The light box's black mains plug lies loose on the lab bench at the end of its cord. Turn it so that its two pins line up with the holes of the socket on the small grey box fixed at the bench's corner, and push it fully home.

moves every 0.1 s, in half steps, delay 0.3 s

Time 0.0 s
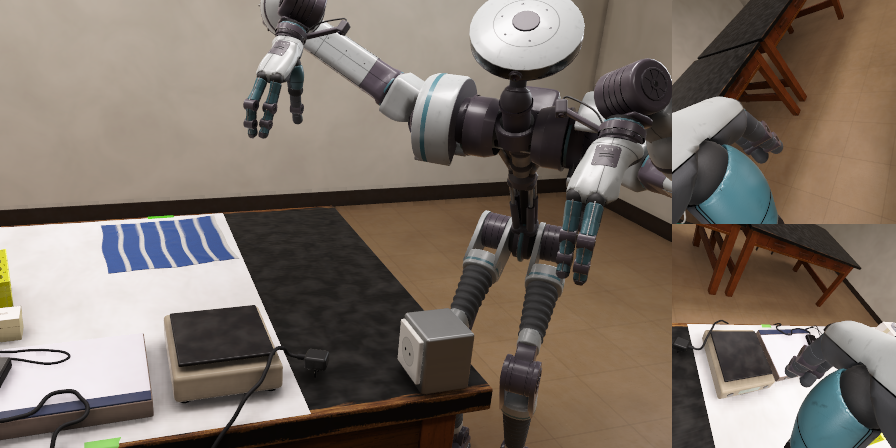C521 R474580595500600500453500412119t521486652i530630654m506630655e470541732 L593597486500600500547500588119t522514652i530370654m506370654e704600526

hold
Ri499500500m500498500
Ri497500500m500476498
R500500500i494500500m501446482
Ri493500499m502433454
Rm502451448
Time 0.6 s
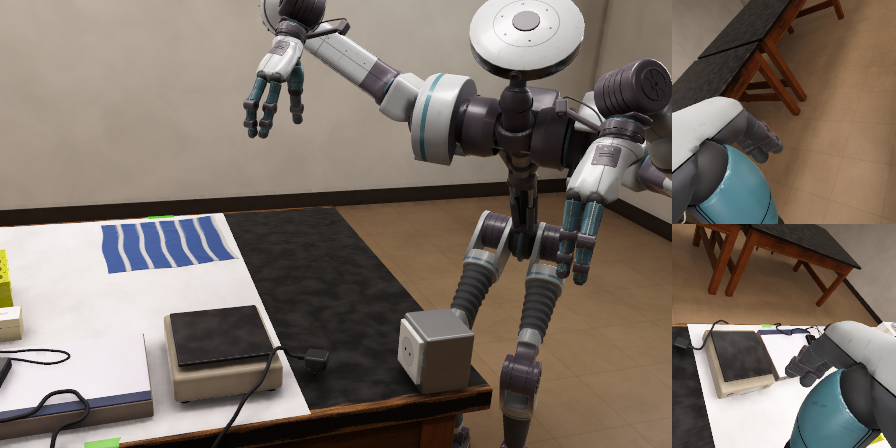C521 R474580595500600500453500411119t521486652i529630654m506629654e470541732 L593597486500600500547500589119t522514652i530370654m506370654e704600526

Rm502478462
hold
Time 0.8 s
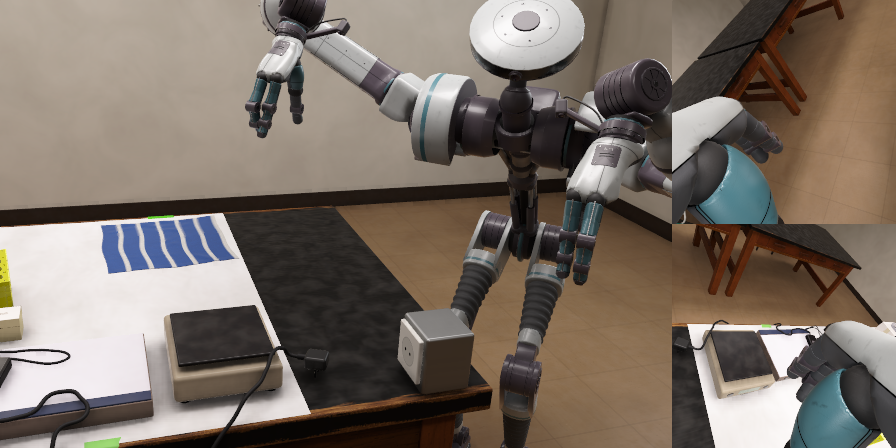C521 R474580595500600500453500411103t521486652i526629653m506590645e470541732 L593597485500600500547500589119t522514652i530370654m506370654e704600526

Rm501498492
Ri499499500m500499494
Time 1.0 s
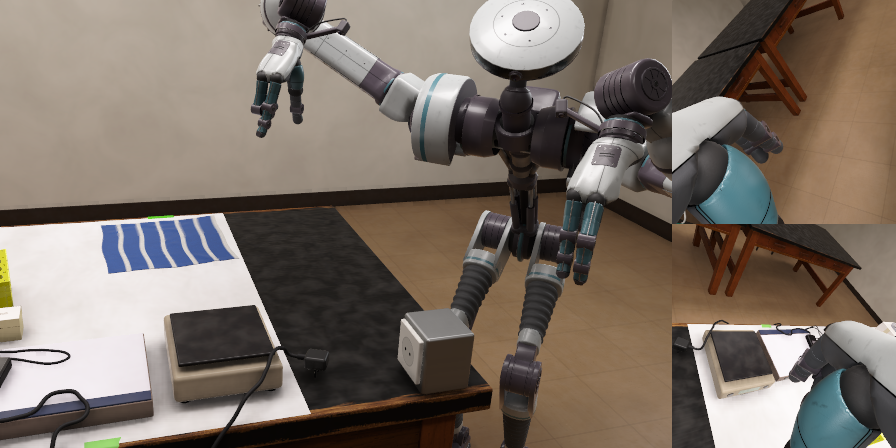C521 R474580595500600500453500411085t521486652i522626654m508557607e470541732 L593597486500600500547500589119t522514652i530370654m506370654e704600526

R508510485501498504500t500503501i499496500
R519528463501496508500t500507501i500493500m500500498
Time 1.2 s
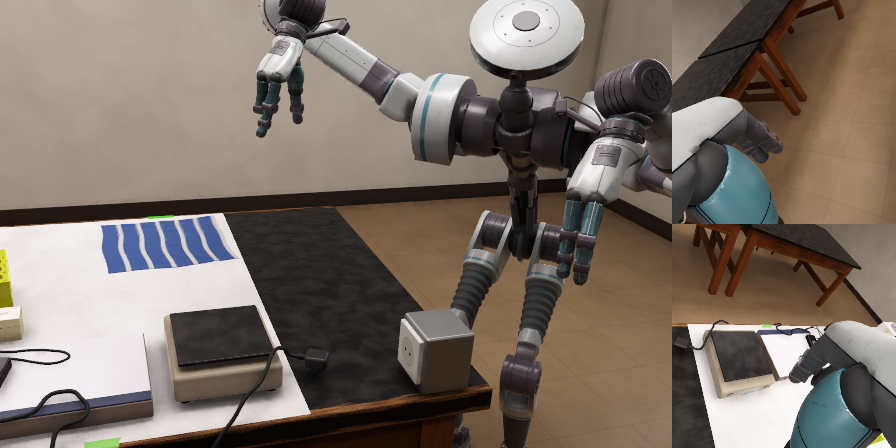C521 R474580595500600500453500411083t521486652i522625654m508555598e470541732 L593597486500600500547500589119t522514652i530370654m506370654e704600526

R532546437502492512500t500510501i500493499
R540556422500490516500t500511501i500493499
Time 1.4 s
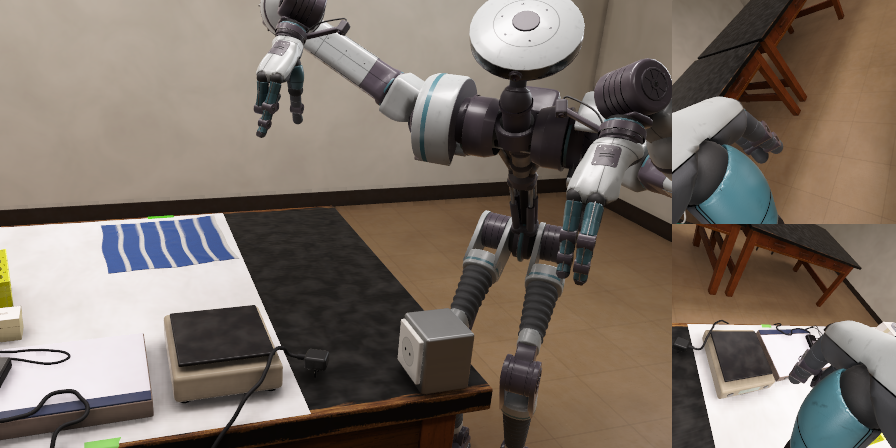C521 R474580595500600500453500411083t521486652i522625654m509554595e470541732 L593597485500600500547500589119t522514652i530370654m506370654e704600526

R543560415500488518500t500510500i500493499
R543562415500488518500t500511500i500492500
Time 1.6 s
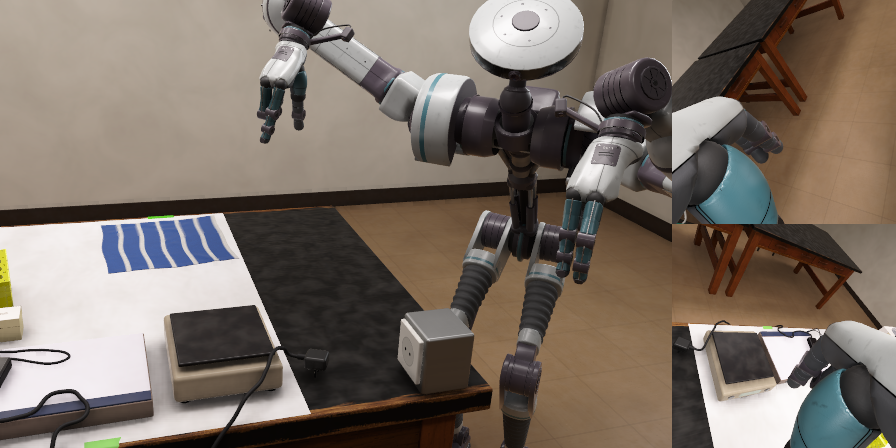C521 R476583590497600500455499411074t522491653i521617656m509554593e471538729 L593597486500600500547500589119t522514652i530370654m506370654e704600526

R545564415500488518500t500511500i500490500
R545564413498488518500t500511500i500489500
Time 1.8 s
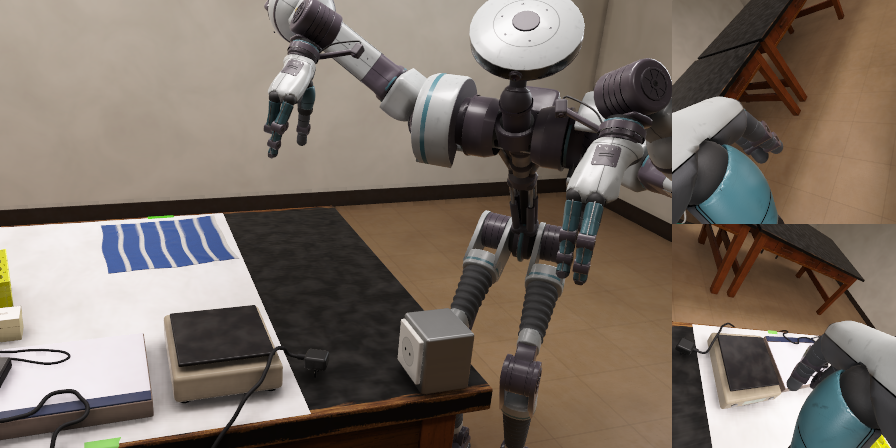C521 R480589582491600501458497409065t522498653i521613655m509554593e472531721 L593597485500600500547500589119t522514652i530370654m506370654e704600526

R545564413498488518500t500511500i500489500e506478380
R545564413498488516500t500510500i500495500e477520380
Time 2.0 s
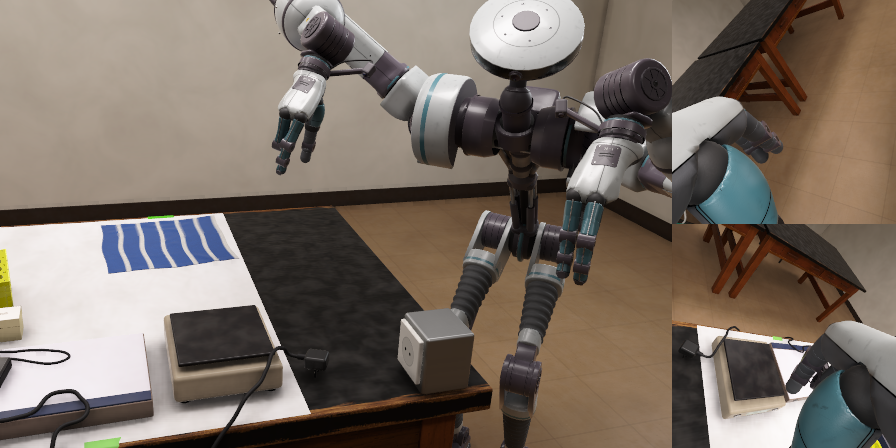C521 R483593576486599502461496408058t522503653i522609655m509554593e474524711 L593597486500600500546500589119t522514652i530370654m506370654e704600526

R543566415498488516500t500508500i500496500e461552378 L498500500
R541564414498488516500t500509499i501489499m500500498e459568378
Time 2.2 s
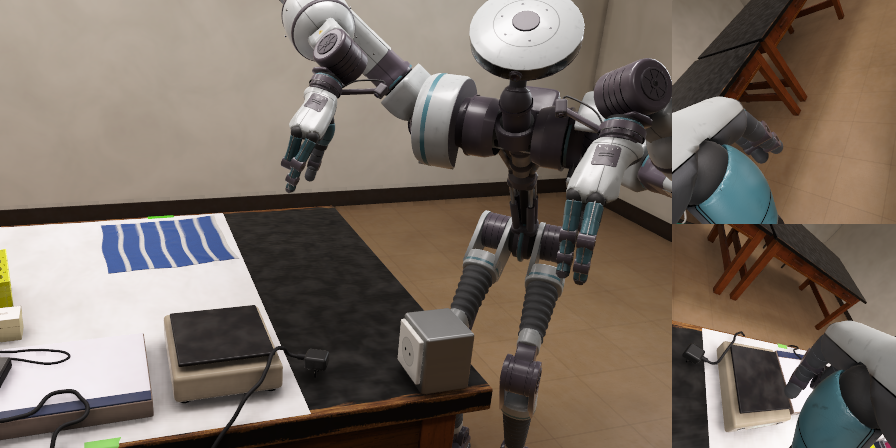C521 R488601565478598501466494406046t522511653i522601655m509554593e477518699 L593597486500600500546500589119t522514652i530370654m506370654e704600526

R541564414498488518500t500498500i500498500m499500500e465576376
R543562413498490518500t500499500m500500501e471584377
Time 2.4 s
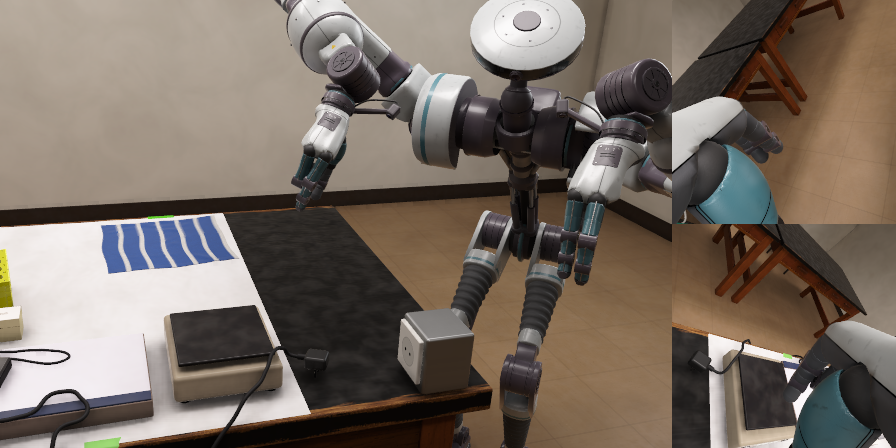C521 R492608556473596501470492405038t522517653i522597655m509554593e476518687 L593597485500600500546500589119t522514652i530370654m506370654e704600526

R543564415498490518500t500499500m500500501e477590380
R543566415498488518500e484596383
